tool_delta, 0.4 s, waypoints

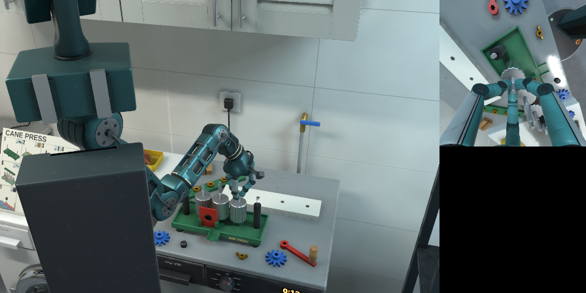R 46 919 1158, 0 100 0, -98 0 -22, 5, tips 0 -10 152, 11 6 152, -9 5 153. Base. Camera 1929, -1 54 84, 100 2 0

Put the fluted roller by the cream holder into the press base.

R500500498500500500507t500496499i504502499m496502499 B500500500
